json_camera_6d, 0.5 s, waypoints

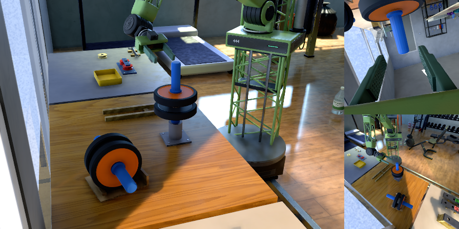R -27 -197 1271, 45 61 -66, 89 -20 42, 60. Base. Camera 664, 1 -90 -44
{"arm": {"position": [-0.027, -0.197, 1.271], "rotation": [-0.124, 0.767, 0.630, 0.887, -0.200, 0.417], "gripper": 0.060}, "base": [0.000, 0.000, 0.000]}

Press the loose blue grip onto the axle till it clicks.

{"arm": {"position": [-0.028, -0.198, 1.272], "rotation": [-0.123, 0.765, 0.632, 0.886, -0.202, 0.417], "gripper": 0.059}, "base": [0.000, 0.000, 0.000]}
